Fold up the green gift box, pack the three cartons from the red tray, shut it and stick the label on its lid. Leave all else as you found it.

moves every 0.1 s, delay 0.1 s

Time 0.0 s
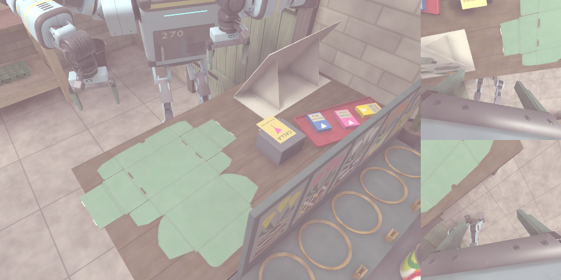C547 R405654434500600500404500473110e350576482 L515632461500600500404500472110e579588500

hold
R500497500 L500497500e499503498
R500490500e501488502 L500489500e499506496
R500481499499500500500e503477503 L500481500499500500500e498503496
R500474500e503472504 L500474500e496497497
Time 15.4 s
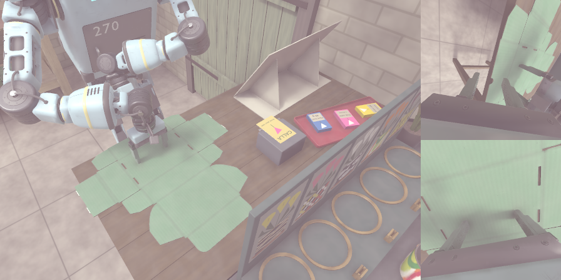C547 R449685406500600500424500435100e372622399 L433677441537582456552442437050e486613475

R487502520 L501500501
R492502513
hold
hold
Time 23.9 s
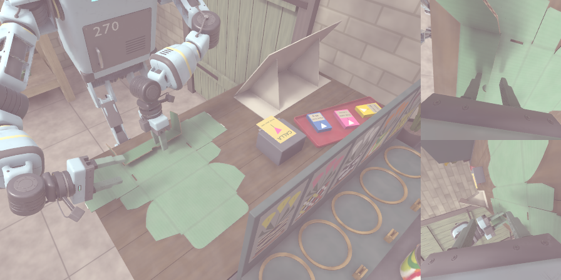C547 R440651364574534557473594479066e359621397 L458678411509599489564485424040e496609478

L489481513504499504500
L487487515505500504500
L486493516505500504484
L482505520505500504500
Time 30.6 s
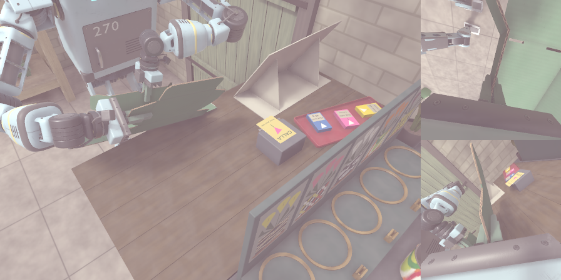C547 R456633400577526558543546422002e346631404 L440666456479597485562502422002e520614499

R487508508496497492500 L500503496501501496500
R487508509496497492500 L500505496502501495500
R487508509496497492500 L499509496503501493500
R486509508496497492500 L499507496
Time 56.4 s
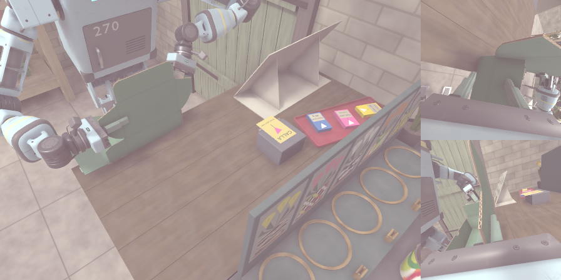C547 R434648412577501564564502423002e330646422 L468660458485571431440438449064e536618543

L488510488511499485500
L492512492513501485500
L495514494514501486500
L496515495513500486494
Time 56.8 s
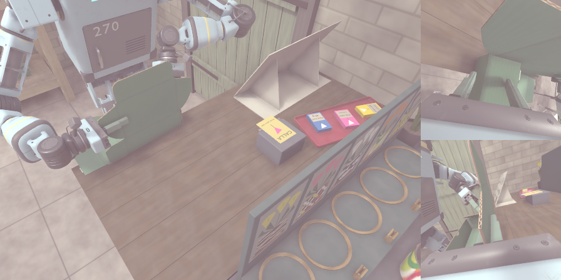C547 R434648411577501564564502423002e330646422 L463663452503580440430459441064e529621521

L497516497513500485500
L500517499514501485490
L502517501512501487500e484492471
L503518502510500489490e487488475
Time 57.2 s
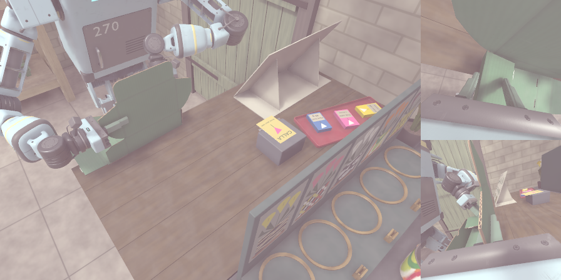C547 R434648412577501564564502423002e330646422 L461668451518587454425482437051e521621505

L504522503507500493500e491495487
L505523504503500497488
L506517504
L507507503501500500471
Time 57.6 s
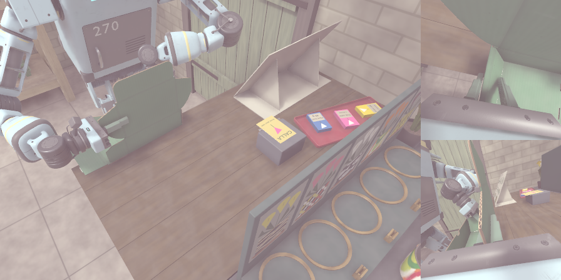C547 R434648412577501564564502423002e330646422 L462677452530588464423500436028e517619499

L507500503
L508500505
L507501504
hold
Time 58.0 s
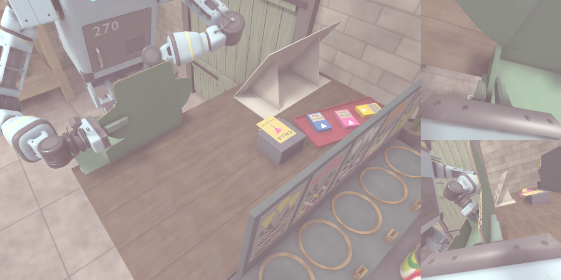C547 R434648412577501564564502423002e330646422 L464678453529588463423498436012e519619502

hold
hold
R500504495501499500500 L505502495500500500497
R503502490500499499500 L510502488
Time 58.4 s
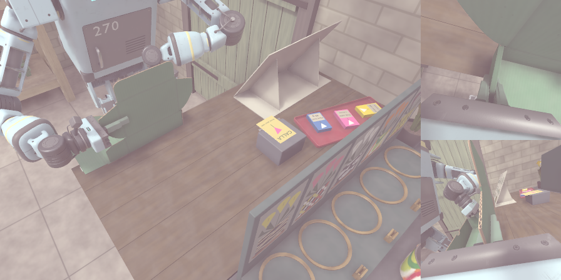C547 R435648412577501564564502423002e330646422 L465678454530588464423500436009e519619501

R509501480500500499500 L516502477
R515501470 L521502468500500500507
R519501464501500500500 L525503463
R521501462501501500500e535493481 L527502460500500499500
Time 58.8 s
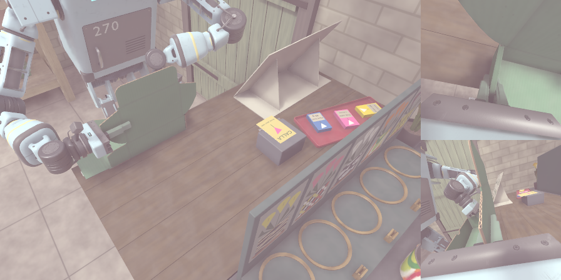C547 R438648404578501563563501422002e336646419 L469678445529589464422500438009e520616501

R520501464e535490482 L526502461500500499500
R518501467501500500500e534489484 L524503465500500499500
R514501475 L519507474
R509501483500500500500 L514511482
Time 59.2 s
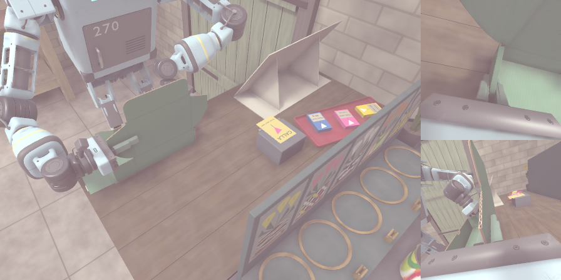C547 R447648389579501561561501421003e350643412 L479678430528589463420500439010e520612499

R504501491 L509514490500499500500
L505517496
L504521499
L503523500
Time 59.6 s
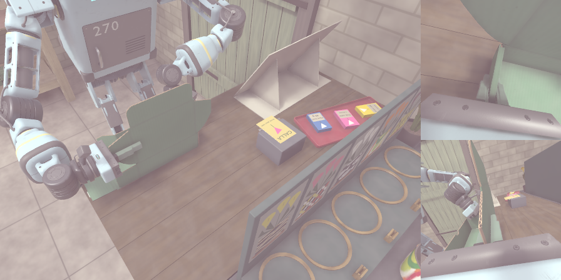C547 R449648385580501561561501420002e356641410 L481680425528588462420500440010e519613498

L503519501
hold
hold
hold
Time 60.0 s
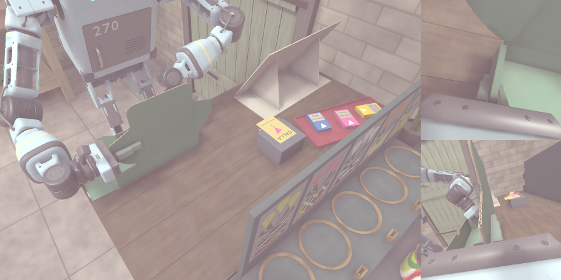C547 R449648385580501561561501420002e355641410 L481683425527589463420500440010e518614498

R500501499500499501528 L503510500500499499490
R498500497 L503505500
R489493489500499500500 L503504500
R479487482 L503504500499499499500
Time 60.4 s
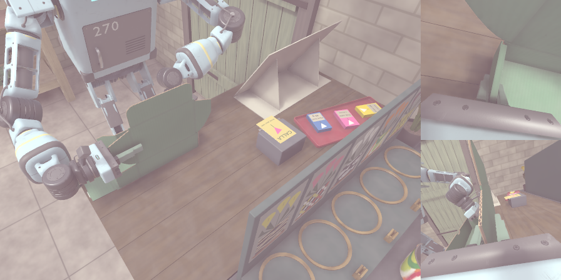C547 R449649385579501561561502421026e355641410 L481683425528589464420500440009e518614498

R473485478
R472485477
R473485478
R473487481
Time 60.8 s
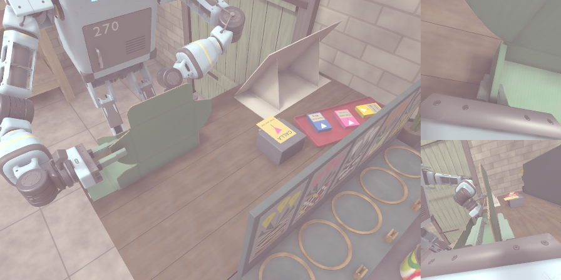C547 R438642376579501561561501421030e351637406 L482683425528589464421500439009e518614498

R474497496e480495500
R474507512501500501500
R474512520502500506500
R475512521502500512500
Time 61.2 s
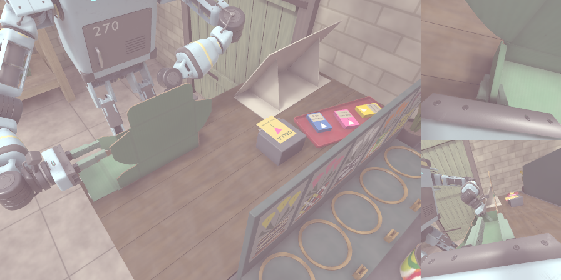C547 R426641374579501561561502421030e343635407 L482683425528589464421500439009e518614498

R476512521503501516500
R477512522504501517500
R480513524504502518500
R484514527503503518469e463482508
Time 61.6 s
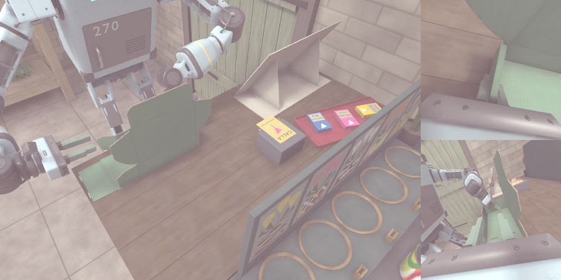C547 R416645384578515560558518421030e326633412 L482683425528589464421500439009e518614498

R487515529503503518500e466479507
R489515529503503517500
R490515529503504517500
R491516530503505518500
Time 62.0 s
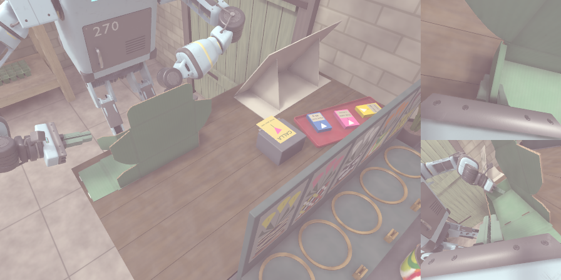C547 R410651396575532558547536419000e312625416 L482683425528589464421500439009e518614498

R492516530503506518500
R493517528502506517500
R499521525502507516500
R505525521502508516500
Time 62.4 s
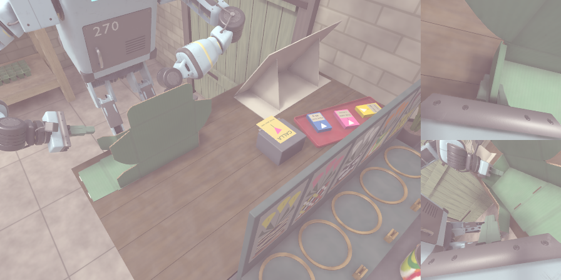C547 R406658409569549553528550418000e303615418 L482683425528589464421500439009e518614498

R510529514502508517500
R512531508501508517500
R511533502501509516500
R507531497501510515500
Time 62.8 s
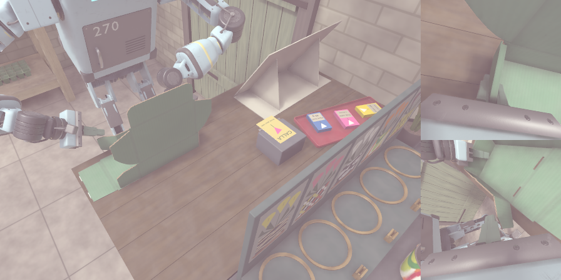C547 R409668416562561548509556418000e306618417 L482683425528589464421500439009e518614498

R500521488504510512500
R496518481507510510500
R497517473509510509500 L500505498
R500518468510511509500
